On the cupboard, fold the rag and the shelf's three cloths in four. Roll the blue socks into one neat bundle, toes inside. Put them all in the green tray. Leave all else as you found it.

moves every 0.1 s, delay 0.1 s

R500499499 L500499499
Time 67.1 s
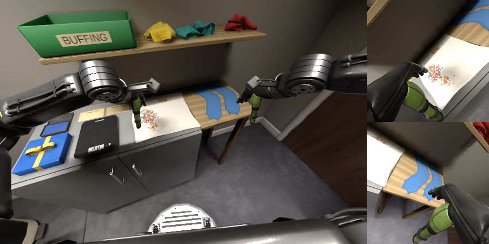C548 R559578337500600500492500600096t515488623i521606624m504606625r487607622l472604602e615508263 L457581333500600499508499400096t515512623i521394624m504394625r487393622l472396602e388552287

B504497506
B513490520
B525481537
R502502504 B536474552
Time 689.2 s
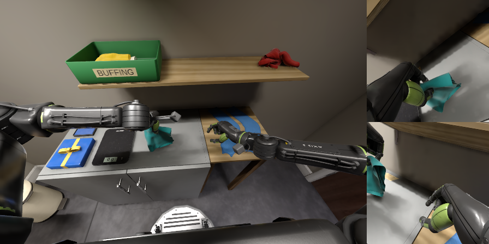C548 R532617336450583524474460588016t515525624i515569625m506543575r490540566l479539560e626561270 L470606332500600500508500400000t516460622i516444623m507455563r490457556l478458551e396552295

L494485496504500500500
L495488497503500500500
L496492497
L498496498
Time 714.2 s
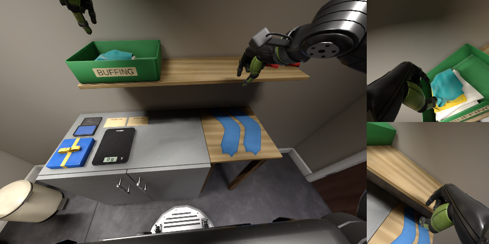C548 R549550347494596526489474596017t515524624i515570625m506543575r490540566l479539560e621530276 L432519363491597523508524403024t515481624i515426625m506457574r490460566l479461560e393518282

R516480505501502499500
R520483507501503499500
R523486509501503499500t501499500i500501500
R528487512500503500500
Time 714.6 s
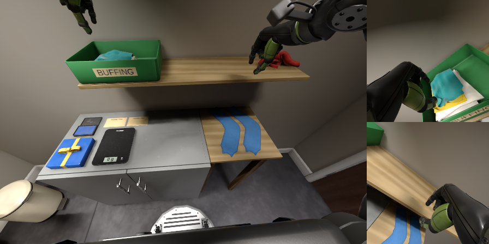C548 R556541349497596527492473596017t515524624i515570625m506543575r490540566l479539560e621529274 L432519363491597523508524403024t515481624i515426625m506457574r490460566l479461560e393518282

R532487515500503500500t500499500
R535488517500504499500e502499496
R538488518499504499500
R539489519499504500500
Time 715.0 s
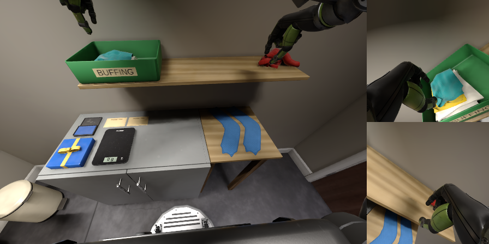C548 R572535356499596526497474596019t515523624i515570625m506543575r490540566l479539560e622530272 L432519363491597523508524403024t515481624i515426625m506457574r490460566l479461560e393518282

R539491519500503500500
R537491518500503500500
R534491517500503499500t500499500i500501500
R529492514500503499500
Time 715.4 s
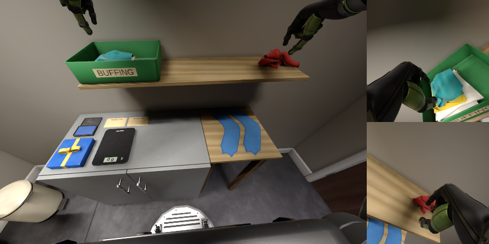C548 R589532365500597525502475597019t515523624i515571625m506543575r490540566l479539560e622530273 L432519363491597523508524403024t515481624i515426625m506457574r490460566l479461560e392518282

R524494512500503500500
R517495508e497495503
R511496505500501499500
R505497501
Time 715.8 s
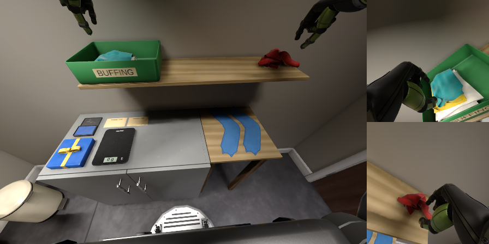C548 R600529371501597524505476597020t515522624i515571625m506543575r490540566l479539560e620529275 L432519363491597523508524403024t515481624i515426625m506457574r490460566l479461560e392518282

hold
hold
hold
R497499499500501499500
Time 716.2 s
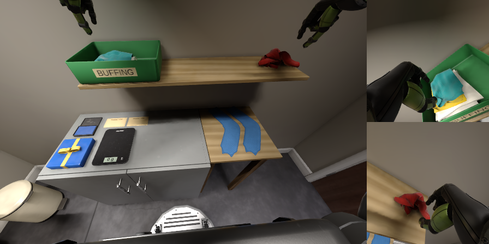C548 R602529371502597524506476597020t515522624i515571625m506543575r490540566l479539560e620528275 L432519363491597523508524403024t515481624i515426625m506457574r490460566l479461560e392518282

R494499500500501498500t500501500i500499500
R490498500499501496500
R487499501498503494500i500499500
R484499502498504493500
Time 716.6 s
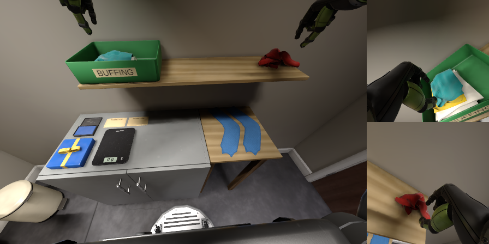C548 R600529372505597523506477597019t515523624i515571625m506543574r490540566l479539560e619527276 L432519363491597523508524403024t515481624i515426625m506457574r490460566l479461560e392518282

R481500502498504491500i500499500
R480500503497504490500
R479500503497504489500
R479501504497505489500
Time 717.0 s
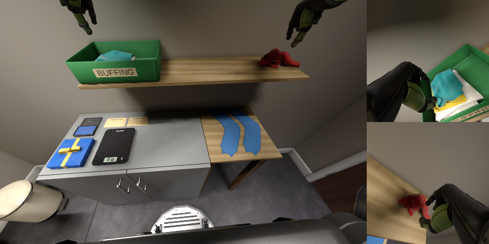C548 R592530374521596518510480597018t515523624i516570626m506543574r490540566l479539560e614523281 L432519363491597523508524403024t515481624i515426625m506457574r490460566l479461560e392518282

R479502504496505489500i500499500
R481502504496505489500t500505499i500495499m500500499r500500499l500500499e477485516
R482502505496504489500t500499500i500499500m500501500r500500501l499500500e477486514
R485501505497504489500t500503500i500496499m500500499r500500499l500500499
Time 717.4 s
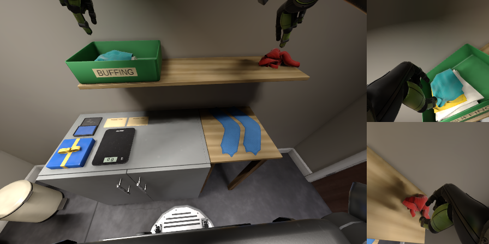C548 R584531376538592510514484598015t515525624i516567625m506543574r490540565l479539559e606517288 L432519363491597523508524403024t515481624i515426625m506457574r490460566l479461560e393518282

R488503505496503490500t500499500i499502500m500500501r500500501l501500500
R491505506496503490500l501500500
R492506507496503490500t500499500i500501500
R492509508495503490500i500501500
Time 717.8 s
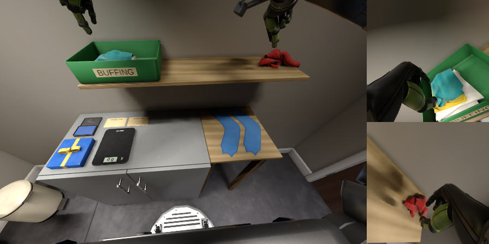C548 R580532379552585502517487598016t515525624i515569625m506543575r490540566l479539559e597514294 L432519362491597523508524403024t515481624i515426625m506457574r490460566l479461560e393518282

R493512509495503490500
R493514510494502489500
R493515510494502489500
R494515510495502490500t500504500i500496500m500500498r500500499
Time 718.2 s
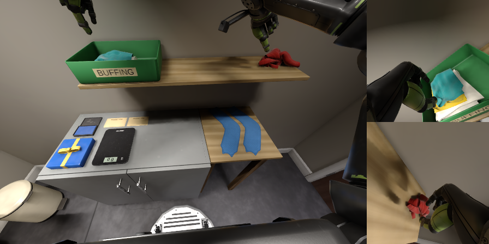C548 R577538383565576492519493598017t515524624i515569625m506543575r490540566l479539559e587514301 L432519362491597523508524403024t515481624i515426625m506457574r490460566l479461560e393518282

R495515510495502490500t500499500i500501500m500500499
R496514508495502492500t500503500i500497500
R497512506496502493500t500499500i499500500
R498508504497501495500t500505499i500495499m500500499r500500499l500500499
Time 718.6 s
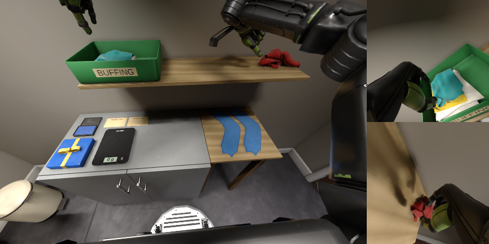C548 R575544387574565484522499597014t515526624i515567625m506543574r490540566l479539559e577517307 L432519362492597523508524403024t515481624i515426625m506457574r490460566l479461560e393518281

R499505502498500497500t500499500i500501500m500500501r500500501l500500501
Rr500500501l500500501
R500500499
hold
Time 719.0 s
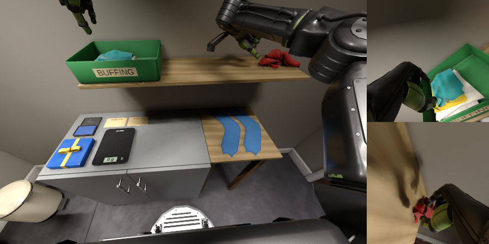C548 R575546388577562482523500597014t515526624i515568625m507543574r490540566l479539560e574519309 L432519362492597523508524403024t515481624i515426625m506457574r490460566l479461560e393518281

hold
hold
hold
R501499499
R502499498
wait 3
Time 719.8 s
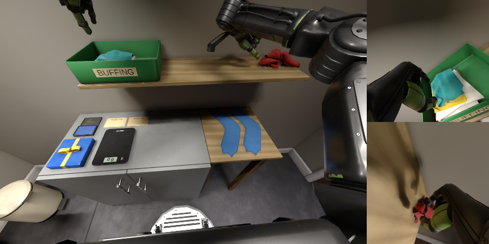C548 R575547388577562482523500597015t515526624i515568625m507543574r490540566l479539560e574519309 L432519362492597523508524403024t515481624i515426625m506457574r490460566l479461560e393518281

R502500498t500502500i500498500m500500499r500500499l500500499
R503502497t501506499i501494499m500500497r500500498l500500498
R505503496500501500500t500501500i500499500m499500500r500500499l501500500
R506504495t500504499i500496499m500500499r500500499l500500499e503499499
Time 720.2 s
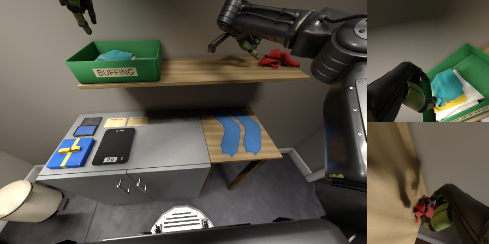C548 R576547388577562482523500597010t516529623i516564625m507543573r490540565l479539559e575519308 L432519362492597523508524403024t515481624i515426625m506457574r490460566l479461560e393518281

R507505495t500498500i500501500m500500502r500500501l500500501
R507505496t500503500i500496500m500501500r500501500l500500499
R507504497t501507499i501493499m500500497r500500497l500500498
R506504497t499499501i499501501m500500501r500500501l500500501
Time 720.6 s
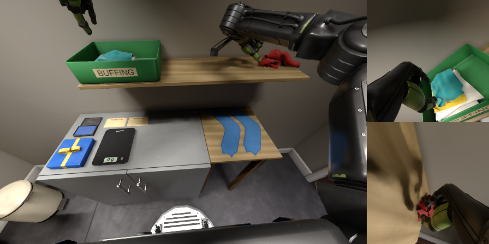C548 R579550386577562482524500597007t516530623i516563625m506544573r490540565l479539558e578519308 L432519362492597523508524403024t515481624i515426625m506457574r490460566l479461560e393518281

R506504497m500500502
R506504497r500500502
R506503497
R506503497
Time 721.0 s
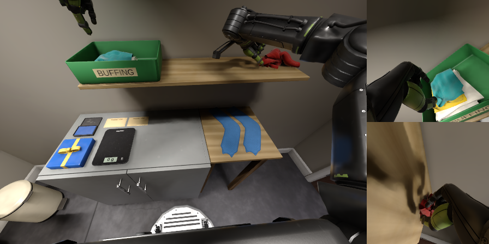C548 R581552386577562482523500597010t515529624i515565626m506543574r490540566l478539560e580520307 L432519362492597523508524403024t515481624i515426625m506457574r490460566l479461560e393518281

R504502498
R502501498
hold
R501499499
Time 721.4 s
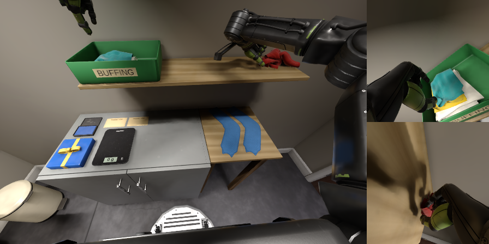C548 R583553385576562481524500597010t515528624i515565626m506544574r490540566l478539560e582521307 L432519362492597523508524403024t515481624i515426625m506457574r490460566l479461560e393518281

hold
hold
Rt501505500i501494500
R500498499
Rt500505500i501493500
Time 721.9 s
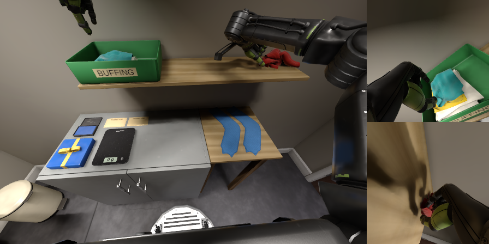C548 R583553386576562481524500597009t515529624i515564626m506544574r490540566l478539560e582521307 L432519362492597523508524403024t515481624i515426625m506457574r490460566l479461560e393518281

Rt500504500i501494500
Rt500504500i501494500
Rt500504500i501494499
Rt500504500i500495499
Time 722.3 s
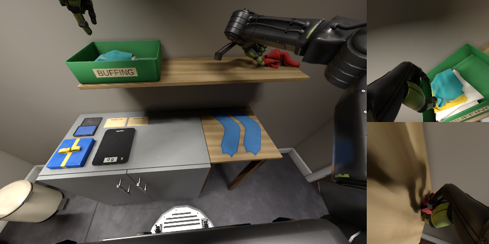C548 R583553386576562481524500597000t515536624i517555626m506544574r490540566l478539560e582521307 L432519362492597523508524403024t515481624i515426625m506457574r490460566l479461560e393518281

Rt499504500i500495499
Rt500505500
Rt500506500i501495499
Rt500508499
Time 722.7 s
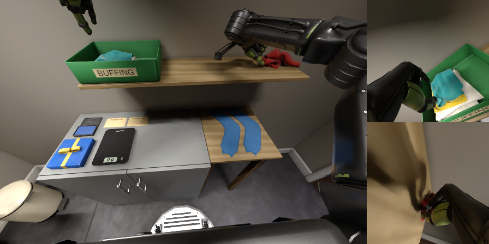C548 R583553386577562481524500597000t515538625i516552626m506544574r490540566l478539560e582521307 L432519362492597523508524403024t515481624i515426625m506457574r490460566l479461560e393518281

Ri500498500
Rt501508497i501494498l500500499
Rt501511496i502488496m500500497r500500497l500500498
Rt502515494i503486495l501500497
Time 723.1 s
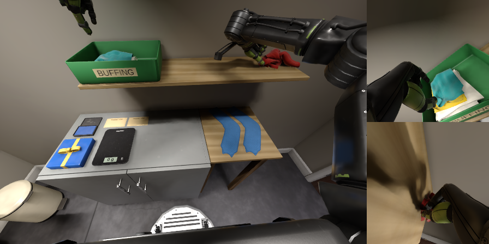C548 R583553386577562481524500597000t515540626i517552626m506544574r490540566l478539560e582521307 L432519362492597523508524403024t515481624i515426625m506457574r490460566l479461560e393518281

Ri502487495m500500497r500500497
Rm500500497r500500497l501501497
Rm500500497r500500497
Rm500500497r500500497l500500498
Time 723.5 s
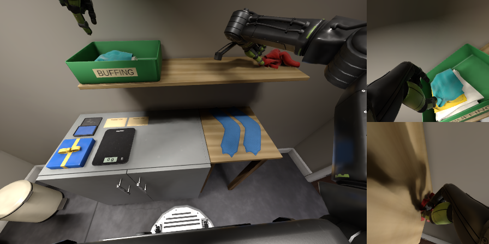C548 R583553386577562481524500597000t515540625i517551625m506544570r490540562l479539556e582521307 L432519362492597523508524403024t515481624i515426625m506457574r490460566l479461560e393518281

Rm500500497r500500497l500500498 L500499498t500499500i500501500
R499497498m500500497l500501498 L500499495t500499500
R496494497501499501500m500500497r500501498l500501498 L501500491
R492490496502498503500m500500497l500501498 L502500485
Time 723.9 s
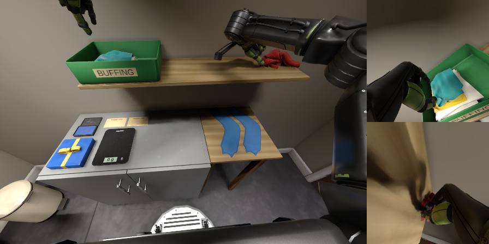C548 R583553386576562481524500597000t515540625i517551625m506544566r491540559l479540553e582521306 L432520362491597523508524403024t515480624i515426625m506457574r490460566l479461560e392518281

R490486494503498504500m500501498r499501499 L502501479500500499500i500501500
R488484493503497505500r499501499l500501499 L502501474
R486483492503496506500m500501499 L502502471499501498500e489501487
R484482492504496506500r500501499 L502503470
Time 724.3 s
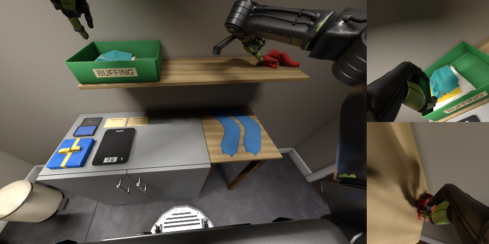C548 R579549384574566486521498598000t515540625i517551625m506544563r490541557l478541551e583518305 L433520355492597523508524403023t515480624i516426625m506457574r490460566l479461560e389520278

R484482491504496506500r500501499 L502503471499500498500
R484484491503496507500r500502499e501490494 L503503473499500498500t500495499i500505499m500500499r500500499l500500499
R484485492503497507500 L502504476499501498500t500501500i499500500m501500500r499500500l499500500
R484486491503497507500 L502504481499501498500t500497500i500504500r500500499l500500499
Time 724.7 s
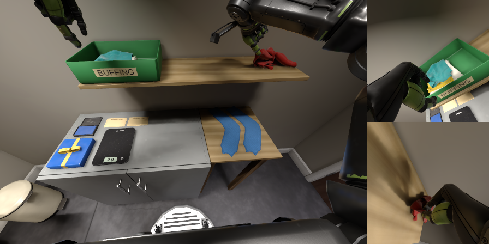C548 R572542382568573494515494599000t515539625i517551625m506545563r490542556l478542551e585514302 L434522343495597523509523403023t515480624i516427625m506457574r490460566l479461560e384520272

R484488490502496507500 L501505485499501498500t500501500i500499500m500500501r500500501l500500501
R483488489502496508500 L502506490499501497500
R483487488503497509500 L502507494499501497500t500501500
R482488487503497509500 L502510495499501496500
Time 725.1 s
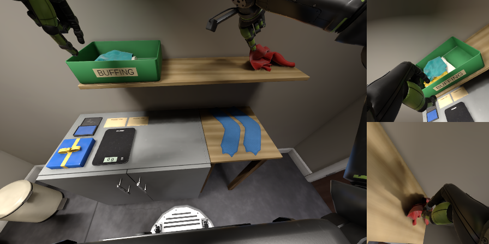C548 R564537378560580501510491599000t515539625i517551625m506545563r490543556l478542551e586512300 L434524335498598522508522403020t515478624i515429625m506457574r490460566l479461560e381523269

R481488487503496509500 L502512496499501495500r500500499l500500499
R480488486503496510500 L502514496500501494500t500495500i500505500m500500499r500500498
R480488485503496510500 L502517496500501494500t500501500i500499500m500499500r500500499
R481490484502496510500e504495494 L503519497500502493500t500501500i500499500
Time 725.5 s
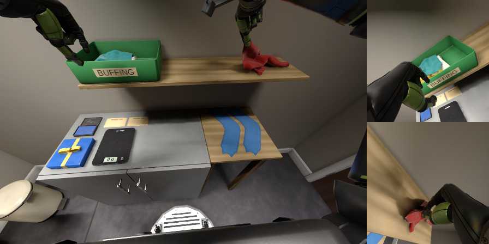C548 R555532373548587508506488599000t515539625i517551625m506545563r490543556l478542551e588510298 L435529334505598520508520402021t515478624i516428625m506457574r490460566l478461560e378527267

R481491485502496510500 L503520498500502492500m500500501r500500501
R482492485502497510500 L503520497500502492500
R482493484501497509500 L503521497500502492500
R483495484501496509500 L504522498500501491500t500496500i500504500m500500499r500500499e491514486
